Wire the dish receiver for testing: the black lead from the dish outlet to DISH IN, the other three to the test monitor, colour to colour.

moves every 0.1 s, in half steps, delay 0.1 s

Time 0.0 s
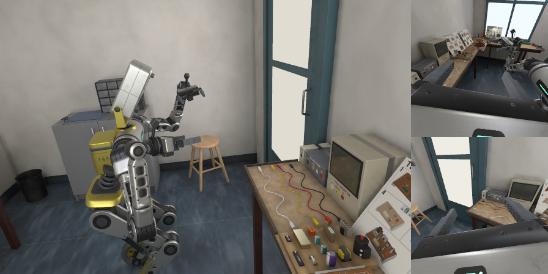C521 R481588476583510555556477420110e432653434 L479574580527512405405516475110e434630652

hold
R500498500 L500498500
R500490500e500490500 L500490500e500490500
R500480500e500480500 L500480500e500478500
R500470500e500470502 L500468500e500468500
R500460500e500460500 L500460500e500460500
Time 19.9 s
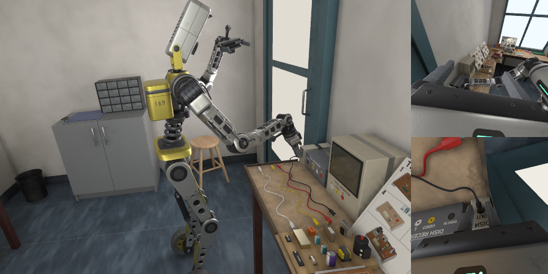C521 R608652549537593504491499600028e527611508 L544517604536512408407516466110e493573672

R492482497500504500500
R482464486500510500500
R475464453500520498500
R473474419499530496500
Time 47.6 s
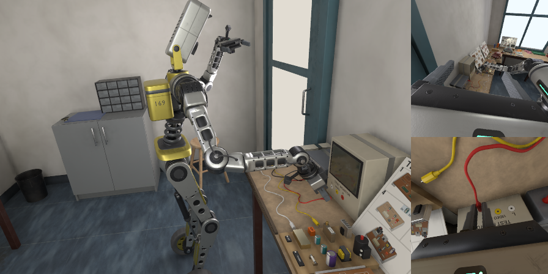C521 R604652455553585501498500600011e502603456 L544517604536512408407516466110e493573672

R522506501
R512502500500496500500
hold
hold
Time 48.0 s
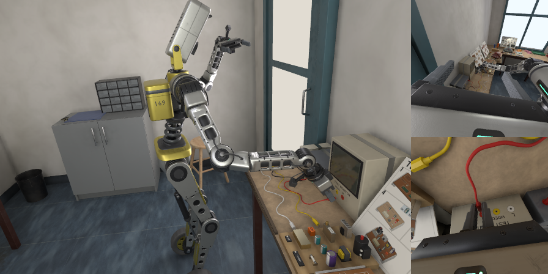C521 R608653456553585505492500600011e507602457 L544517604536512408407516466110e493573672

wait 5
R508500501
R514500502500502498500
R518500502
R516500502
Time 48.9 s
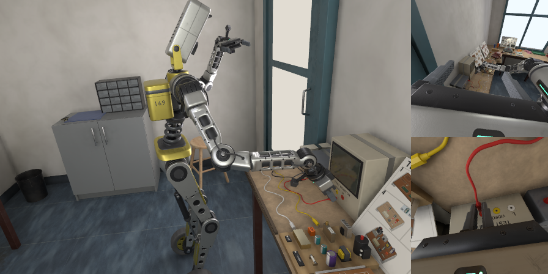C521 R610653456553585504492500600011e509602458 L544517604536512408407516466110e493573672

R514500502
R512500502
R510500501
R510498501
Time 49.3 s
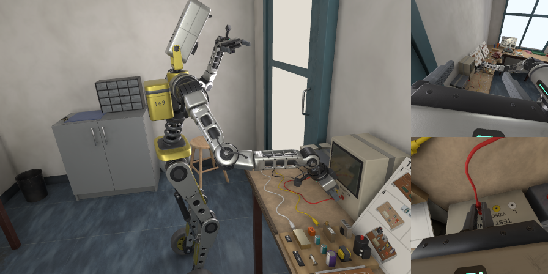C521 R613653456553584504492500600011e512602460 L544517604536512408407516466110e493573672

R514498500
R518496502
R522496501
R526496500
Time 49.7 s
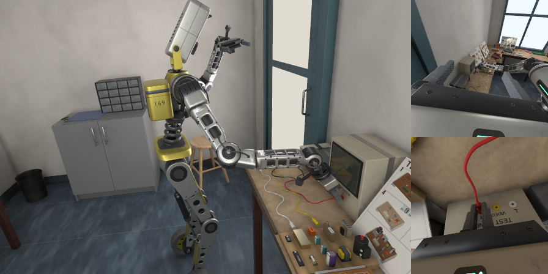C521 R614653456552585504492500600011e514601461 L544517604536512408407516466110e493573672

R524496501499500496500
hold
R514498500
R506498499
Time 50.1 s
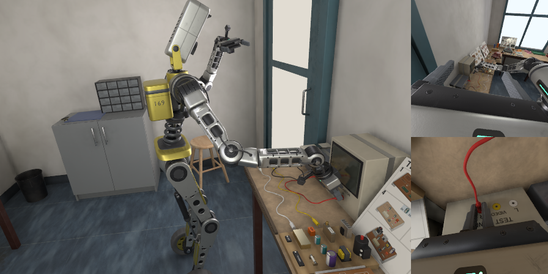C521 R615653456551586504492500600011e516600462 L543517604536512408407516466110e493573672

R502498500
R498498500
R498498500
hold
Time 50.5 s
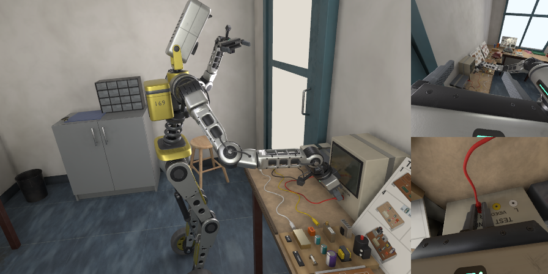C521 R615653456553585504492500600011e515601461 L544517604536513408407516466110e493573672

hold
R498498500500500500517
hold
hold
hold
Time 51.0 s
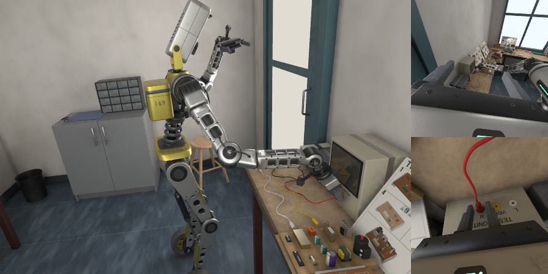C521 R615652457553585504492500600028e514601461 L544517604536512408407516466110e493573672

hold
hold
R488484502500496500500
R477470507500490500500
R464466533500478500500
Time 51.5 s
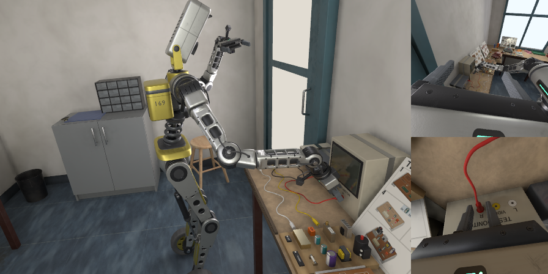C521 R614651457553585504491500600028e513601460 L544517604536512408407516466110e493573672

R454474565500470502500
R451484583500466502500
R452492591500464502500
R454496593500462502500
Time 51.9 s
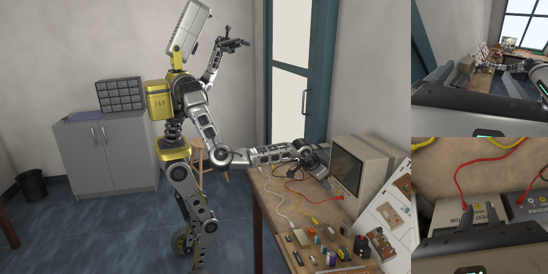C521 R605645468551585514472500596028e505601455 L544517604536512408407516466110e493573672

R454496595500462502500
R454496595500462502500
R454496595500464502500
R454500595500464502500
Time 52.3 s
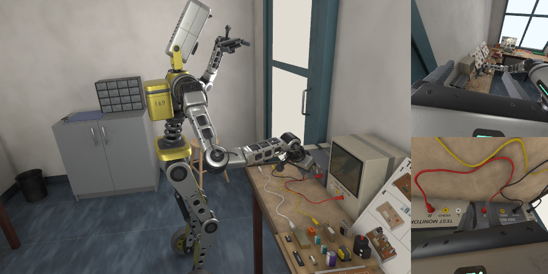C521 R595644488544586527447500585028e502601454 L544517604536512408407516466110e493573672

R454504595500464502500
R456504593500464500500
R454504593500462500500
R454504593500462502500
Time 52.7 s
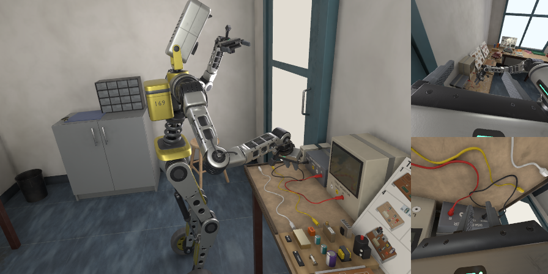C521 R586645509535586537426500568028e502603456 L544517604536512408407516466110e493573672

R456506593500464502500
R457508588498466500500
R462510580498468500500
R476518560500474502500
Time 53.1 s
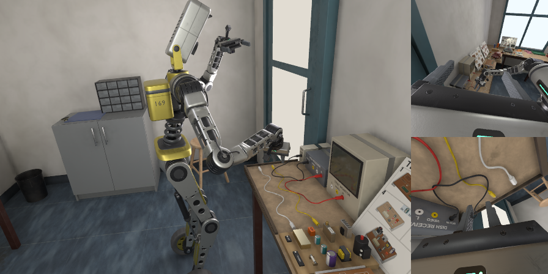C521 R576646528523587544411500546028e506606461 L544517604536512408407516466110e493573672

R491526536500482500500
R496520517500490500500
R499512506
R500506502500498500500
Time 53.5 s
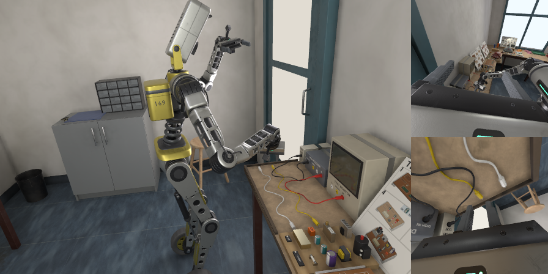C521 R572650537516587547405500532028e508608466 L544517604536513408407516466110e493573672

hold
hold
hold
hold
R502504482
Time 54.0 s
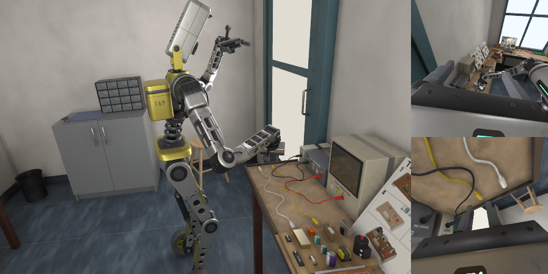C521 R573651538516587547405500531028e508608466 L544517604536512408407516466110e493573672

R505512463
R506534455
R505552463
R503550504
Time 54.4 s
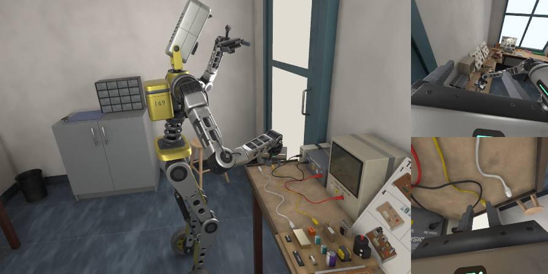C521 R573656530516587547405500531028e507607463 L544517604536512408407516466110e493573672

R502534544
R502516556
R498506547500500500500
R500502528
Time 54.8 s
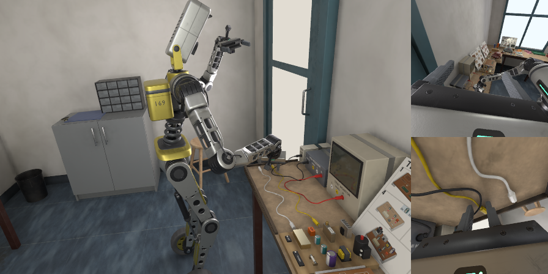C521 R574662538516587547405500531028e507610468 L544517604536512408407516466110e493573672

R500500514
hold
hold
hold
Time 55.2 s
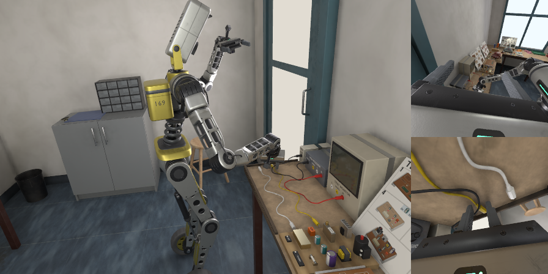C521 R574662541515587547405500531028e508612471 L544517604536512408407516466110e493573672

R503500510
R504500516
R504500514
R503500508
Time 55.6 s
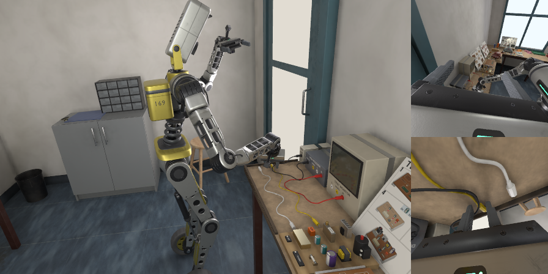C521 R574662543515587547405500531028e509612472 L544517604536512408407516466110e493573672

hold
R500500500
hold
hold
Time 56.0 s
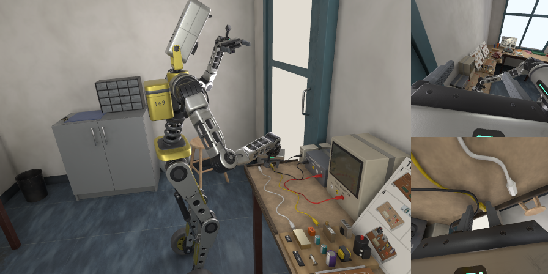C521 R574662544515587547405500531028e509612473 L544517604536512408407516466110e493573672

R500500500500500500472
hold
hold
hold
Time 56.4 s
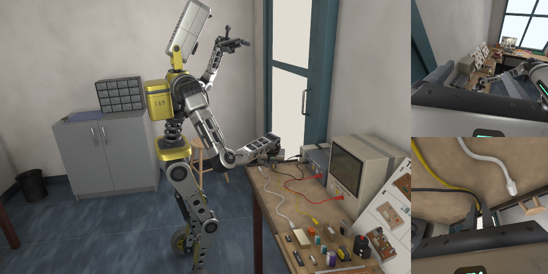C521 R574662544515587547405500531012e509612473 L544517604536512408407516466110e493573672

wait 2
R496496486500504500500
R492488473500510500500
R489474465500520500500
R489462463500528500500e466496472
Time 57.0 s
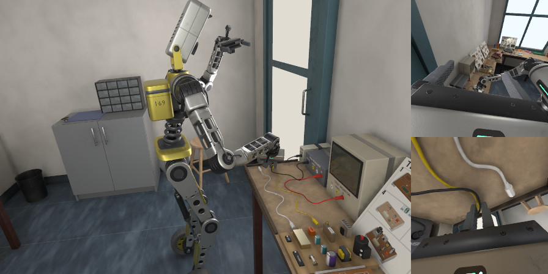C521 R573660540518587546407500536012e507612470 L544517604536512408407516466110e493573672

R491456467500532500500
R498456472500536500500
R515468474500538500500
R532482471500538500500
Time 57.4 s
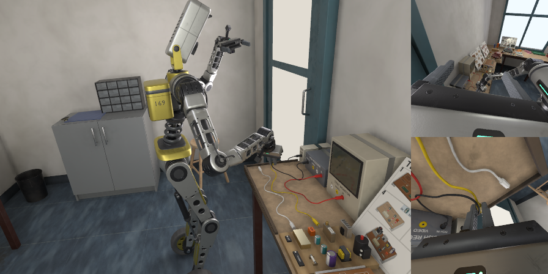C521 R572651533529587540419500558012e501611465 L544517604536512408407516466110e493573672

R542490470500536500500
R546490470500536500500
R544494470500538500500
R544496470500538500500
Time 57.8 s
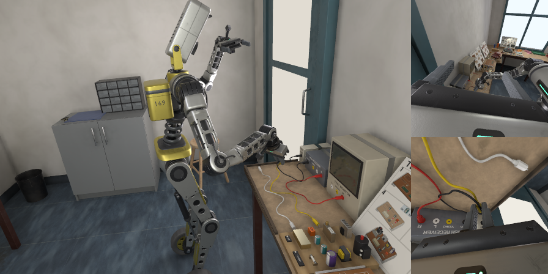C521 R581649526539587531438500578012e501612468 L544517604536512408407516466110e493573672

R544502470500538500500
R544504470500536500500
R544506468500536500500
R544508470500538500500
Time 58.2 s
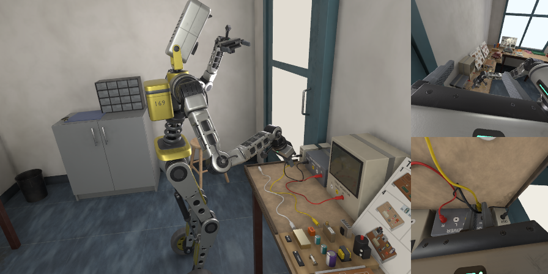C521 R591649520546587520461499592012e504614472 L544517604536512408407516466110e493573672

R541510478500536500500
R538512485498532498500
R533512491498526498500
R528510498500518500500
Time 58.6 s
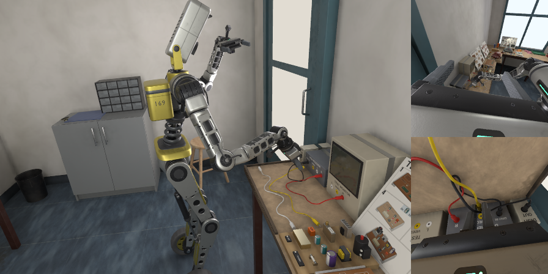C521 R599652515549587507486500599012e508616479 L544517604536512408407516466110e493573672

R522504501500510500500
R512502502
R506500499
hold
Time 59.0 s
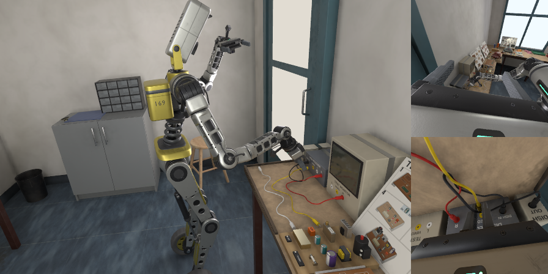C521 R603653516550587504492500600012e511616483 L544517604536512408407516466110e493573672

hold
R500500500
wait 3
R506500501500502500500
R512498500500506500500
R514498500
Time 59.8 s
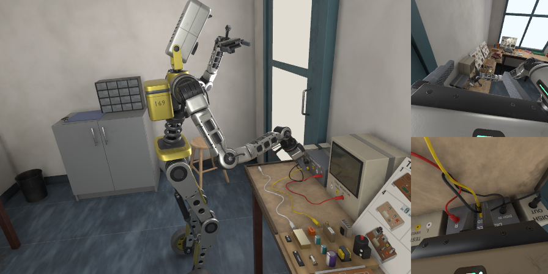C521 R604653516550587504493500600012e512616484 L544517604536512408407516466110e493573672

R510500501
R508500501
R510500501
R510500501
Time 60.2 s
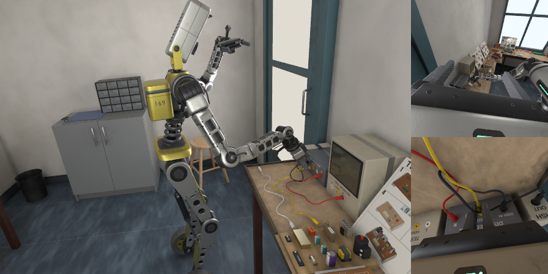C521 R606652516550587503495500600012e514615485 L544517604536512408407516466110e493573672

R510498501
R514498500
R518496502
R522496501
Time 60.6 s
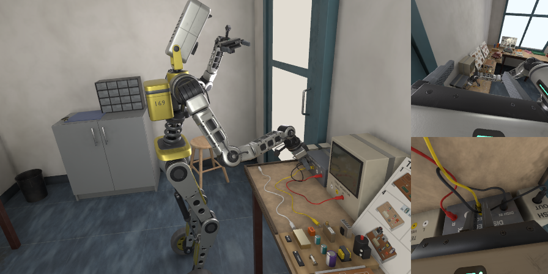C521 R608653516549587503495500600012e516615486 L544517604536512408407516466110e493573672

R526496500
R524496501
hold
R512496498
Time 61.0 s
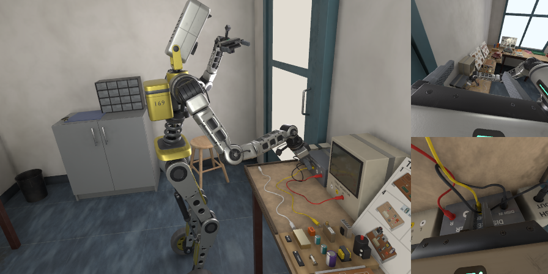C521 R610653516547588502494500600012e518614487 L543517604536512408407516466110e493573672

R504498499
R500498498
R498498498
R496498499
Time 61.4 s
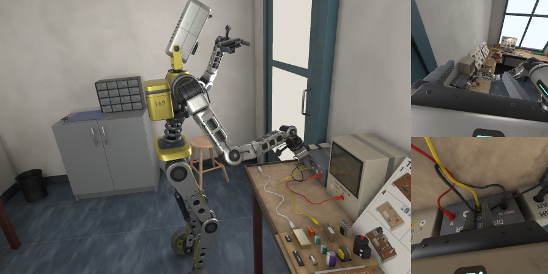C521 R610653516549587503494500600012e517614487 L544517604536512408407516466110e493573672

hold
hold
R496498499500500500516
hold
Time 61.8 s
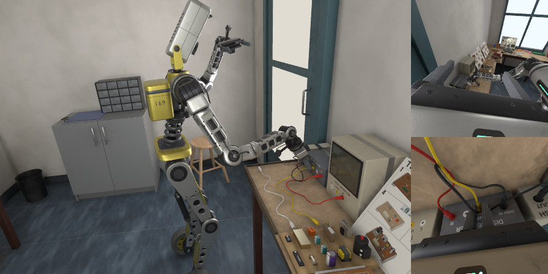C521 R610653516550587503494500600012e516615486 L544517604536512408407516466110e493573672

hold
hold
hold
hold
R488486500
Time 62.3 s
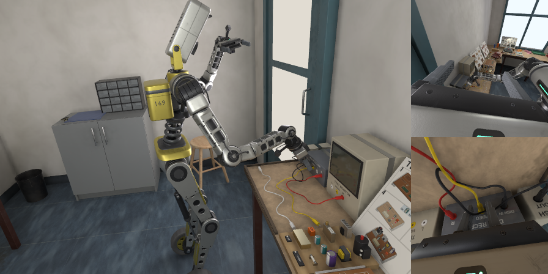C521 R609652516550587503494500600028e516615486 L544517604536512408407516466110e493573672

R474468500
R459446497
R453436496
R461442495
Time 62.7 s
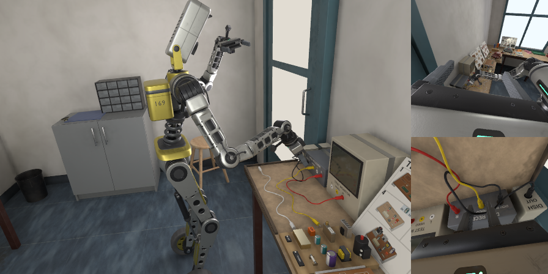C521 R603644516550586503494500600028e513615484 L544517604536512408407516466110e493573672

R473456496
R484474498
R494486497
R497492496
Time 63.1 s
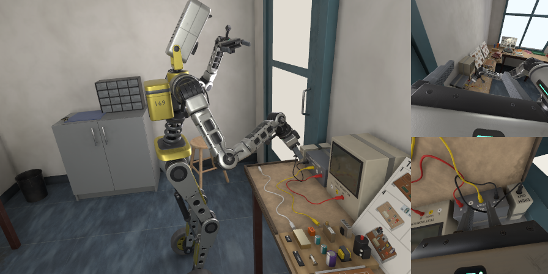C521 R597636516550587503494500600028e511615481 L544517604536512408407516466110e493573672

hold
R502498498
hold
hold
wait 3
